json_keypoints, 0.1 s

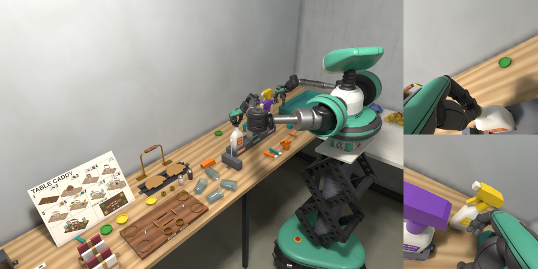R 514 -201 203, 1 0 -100, 94 -33 0, 55, tips 14 11 124, 23 82 126, 6 82 125, -10 40 66, -21 39 60. L 540 215 210, 1 0 -100, -96 -27 -1, 0, tips 14 -44 124, 23 -49 125, 6 -50 125, -10 -42 58, -21 -41 53. Base. Camera -483 1370 1100, 65 -55 -52, -68 -73 -7
{"right": {"points": [513.1, -201.6, 323.3, 478.1, -188.7, 203.1, 549.3, -213.9, 203.4], "thumb": [14.5, 11.1, 124.3], "index": [23.5, 81.6, 125.6], "middle": [6.5, 81.5, 125.2], "ring": [-10.3, 40.1, 66.1], "little": [-21.2, 39.4, 59.6]}, "left": {"points": [538.0, 215.2, 330.0, 530.1, 212.5, 209.9, 549.4, 218.0, 210.1], "thumb": [13.8, -43.6, 123.5], "index": [22.8, -49.2, 125.0], "middle": [5.8, -49.8, 124.9], "ring": [-10.1, -41.6, 57.8], "little": [-21.3, -41.2, 52.7]}, "base": [0.0, 0.0, 0.000]}

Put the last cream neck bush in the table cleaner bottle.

{"right": {"points": [516.0, -200.8, 322.5, 480.6, -187.9, 202.4, 552.1, -213.2, 202.5], "thumb": [14.5, 11.2, 124.3], "index": [23.5, 81.7, 125.6], "middle": [6.4, 81.6, 125.1], "ring": [-10.4, 40.2, 66.2], "little": [-20.9, 39.3, 59.6]}, "left": {"points": [539.9, 216.3, 322.2, 530.7, 213.8, 202.2, 549.9, 219.3, 202.3], "thumb": [16.3, -53.1, 119.0], "index": [21.9, -46.2, 123.0], "middle": [5.9, -46.8, 121.9], "ring": [-10.2, -41.9, 57.3], "little": [-21.1, -41.3, 52.1]}, "base": [0.1, 0.2, 0.000]}
